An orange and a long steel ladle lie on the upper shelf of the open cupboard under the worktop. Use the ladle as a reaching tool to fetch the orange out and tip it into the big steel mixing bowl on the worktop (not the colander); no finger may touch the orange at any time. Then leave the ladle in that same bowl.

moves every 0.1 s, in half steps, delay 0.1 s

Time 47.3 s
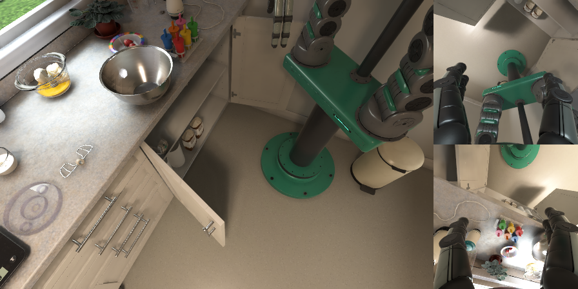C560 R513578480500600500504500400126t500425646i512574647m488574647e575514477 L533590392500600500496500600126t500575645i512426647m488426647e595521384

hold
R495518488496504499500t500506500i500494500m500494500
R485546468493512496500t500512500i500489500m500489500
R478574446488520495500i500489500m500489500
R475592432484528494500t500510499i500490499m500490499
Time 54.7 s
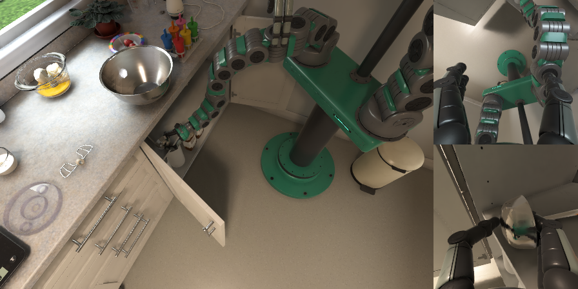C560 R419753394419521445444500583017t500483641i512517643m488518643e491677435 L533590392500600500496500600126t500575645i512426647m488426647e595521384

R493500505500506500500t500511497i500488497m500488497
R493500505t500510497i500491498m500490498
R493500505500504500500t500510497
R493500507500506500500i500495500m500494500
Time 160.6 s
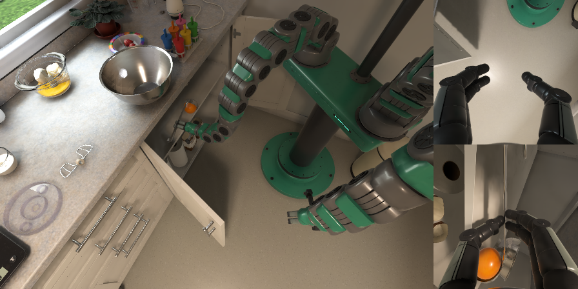C560 R434750423418535545455412487000t500491645i512506646m488505646e507664390 L569711292503599516600497502055t500536645i512464647m488465646e591585291

R500494508512510511500
R500492508512510511500
R499494504512510511500
R498494506509510511500
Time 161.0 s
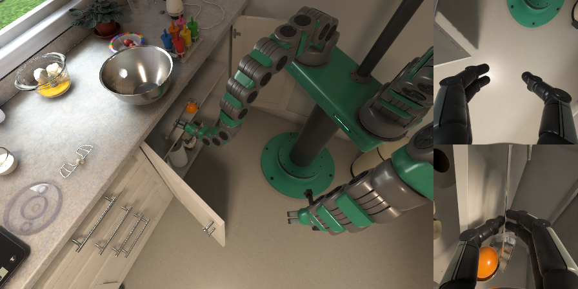C560 R434749425419526553460410484000t500491645i512507646m488504646e509670387 L569711292503599516600497502055t500536645i512464647m488465646e591585291

R497494513506516508500
R491492519502522507500
R487490518500526506500
R487490521499528504500
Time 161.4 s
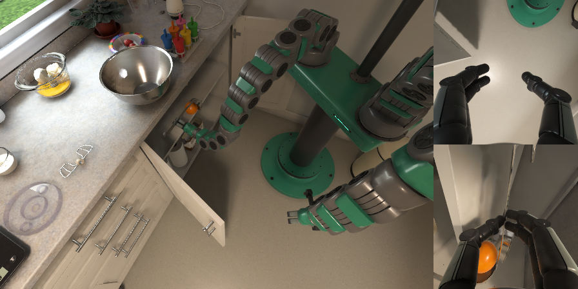C560 R433747428426519565464408486000t500491645i512508646m488504646e508676385 L569711292503599516600497502055t500536645i512464647m488465646e591585291

R486490519499528504500
R489492522496526504500i500483492m500486492
R493488520495524506500
R497484521492522509500
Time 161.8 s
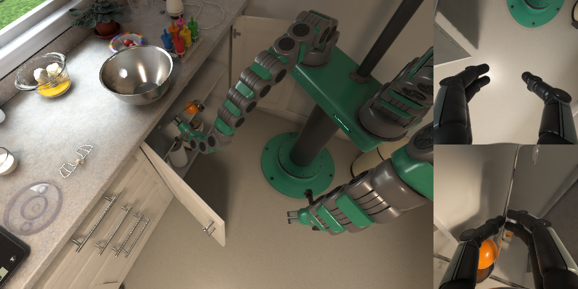C560 R431746432438519576464407494000t500491645i512508646m488504645e506679385 L569711292503599516600497502055t500536645i512464647m488465646e591585291

R497484521491522510500
R498486523491520510500
R501482523491520513500
R505478521491520519500
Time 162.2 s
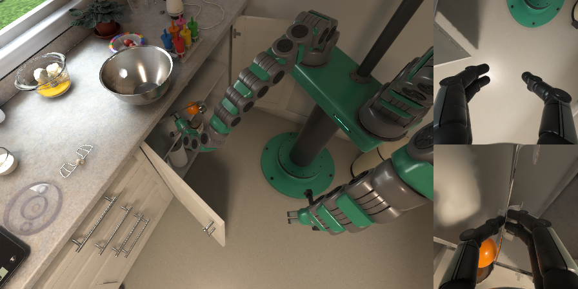C560 R430743436450520584471404505000t500491645i512508646m488503645e502678386 L569711292503599516600497502055t500536645i512464647m488465646e591585291

R510472519492518525500
R512468519492518530500
R514466520493518532500
R515466519493518532500
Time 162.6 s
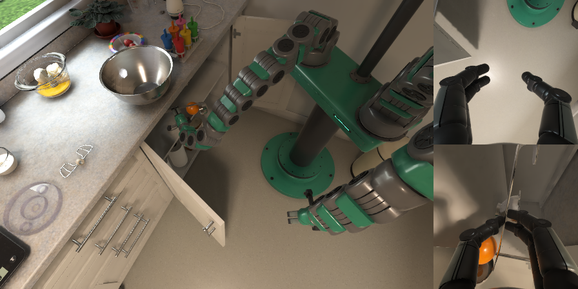C560 R432737441458518589489402515000t500491645i512508646m488503645e501675386 L569711292503599516600497502055t500536645i512464647m488465646e591585291

R516468515493518532500
R519472512493518532500
R522474511493518532500
R523476510495518530500
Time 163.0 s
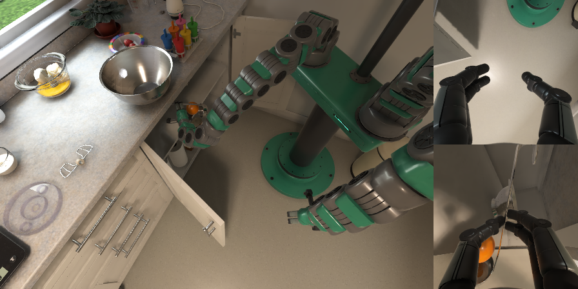C560 R436730445467514593517404521000t500491645i512508646m488503645e501672386 L569711292503599516600497502055t500536645i512464647m488465646e591585291

R523476507495518530500
R523478510496518529500
R517482507497514524500
R512488505498510517500
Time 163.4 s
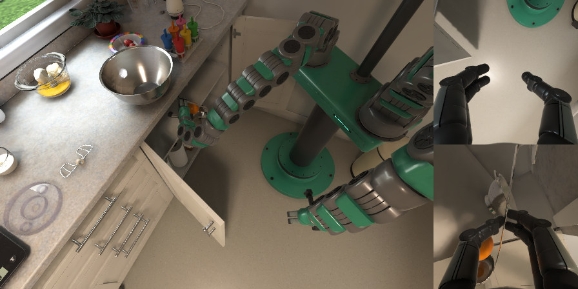C560 R441726447475513596537410522000t500491645i512508646m488504645e502671385 L569711292503599516600497502055t500536645i512464647m488465646e591585291

R507494501
hold
hold
hold
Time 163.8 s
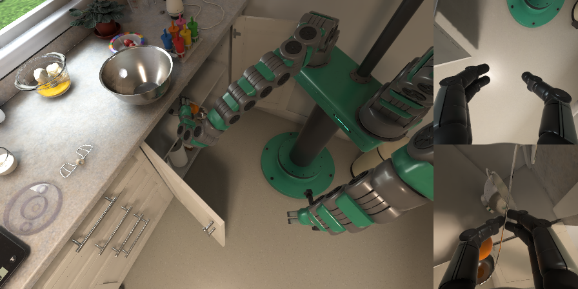C560 R443725447478512597545413521000t500491645i512508646m488504645e502671384 L569711292503599516600497502055t500536645i512464647m488465646e591585291

R488506505499494486500
R474512509497488473500
R467516510495486466500
R468518509495484466500
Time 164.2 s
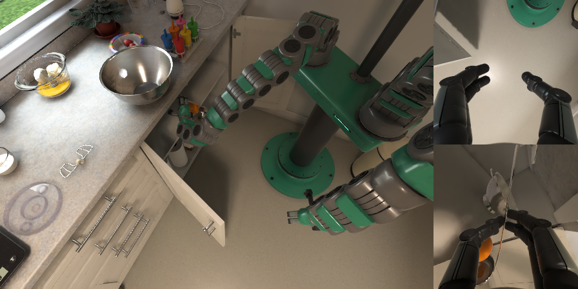C560 R440726448475514596536410523000t500491645i512508646m488504645e500670386 L569711292503599516600497502055t500536645i512464647m488465646e591585291

R469520507497484468500
R471518509498484466500
R469518510495484466500
R471520506494484468500
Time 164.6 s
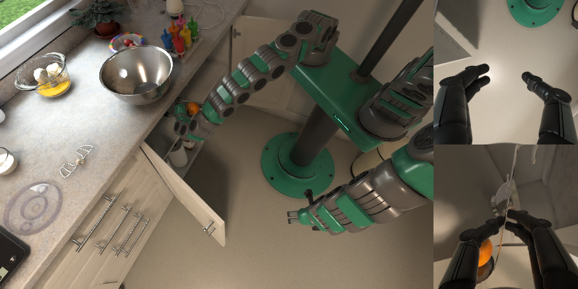C560 R433730450470523593512405527000t500491645i512508646m488504645e496666390 L569711292503599516600497502055t500536645i512464647m488465646e591585291

R475520501494486471500
R477522496491486474500
R478526491489484474500
R478526491487484475500
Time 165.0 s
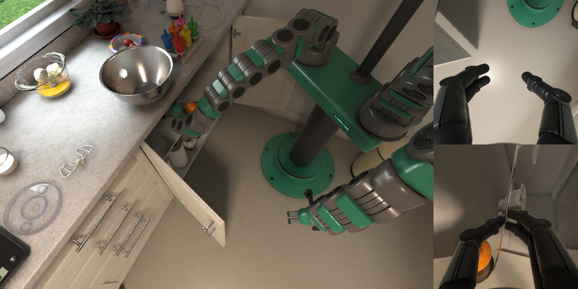C560 R428735450466533588489406531000t500491645i512508646m488504645e492663394 L569711292503599516600497502055t500536645i512464647m488465646e591585291

R481526491489486477500
R481526491490488478500
R485526490493492481500
R488526489495496485500
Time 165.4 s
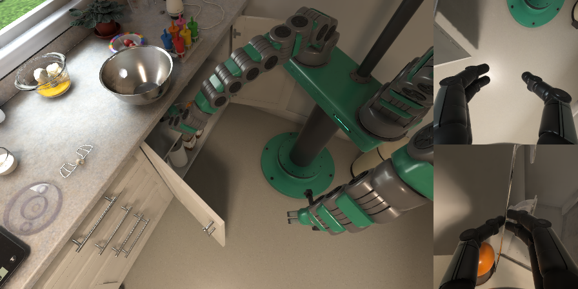C560 R423741448465546581468412536000t500491645i512508646m488504645e488661399 L569711292503599516600497502055t500536645i512464647m488465646e591585291

R489524488497498489500
R492524488498498490500
R492524485498500490500
R494522486500500492500
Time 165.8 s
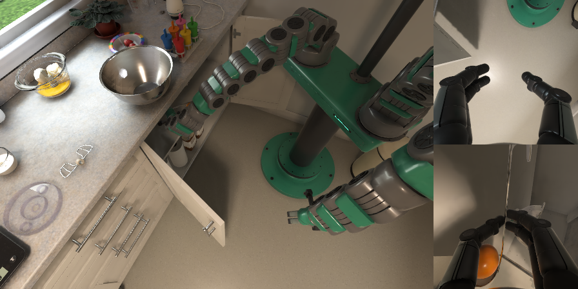C560 R422746445468550580461416537000t500491645i512507646m488504646e487665399 L569711292503599516600497502055t500536645i512464647m488465646e591585291

R497516495500500494500
R497506495
hold
hold
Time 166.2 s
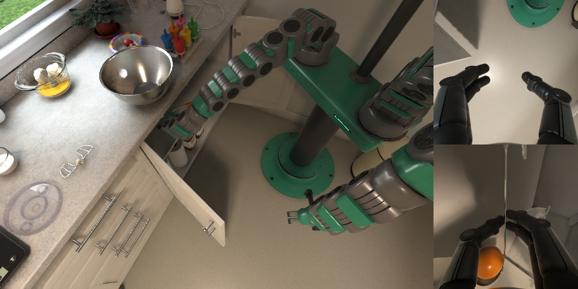C560 R421749443470552580458418538000t500491645i512507646m488505646e487670399 L569711292503599516600497502055t500536645i512464647m488465646e591585291

R501498501499504504500
R504498504499508507500
R506498505500508508500
R507500507500510508500
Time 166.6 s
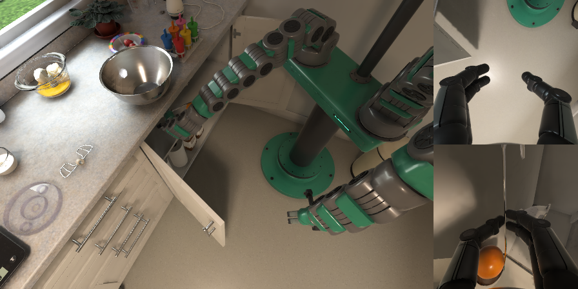C560 R421749444471552581462417540000t500491645i512507646m488506646e487670399 L569711292503599516600497502055t500536645i512464647m488465646e591585291

R509498508500510508500
R509498511500510508500
R510492509502510510500
R511488512504510514500i500486493m500482491
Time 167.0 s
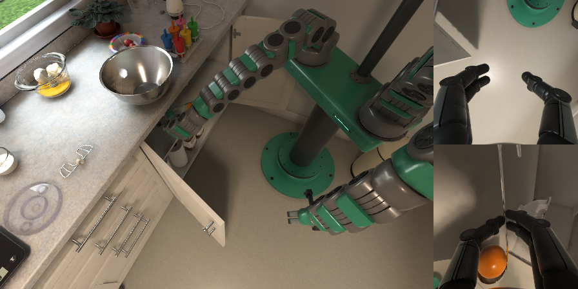C560 R423748446473550583470414542000t500491645i512506646m488506646e487671399 L569711292503599516600497502055t500536645i512464647m488465646e591585291

R512484511505510515500
R513484509507510517500
R513482509507510517500
R513482509507508517500
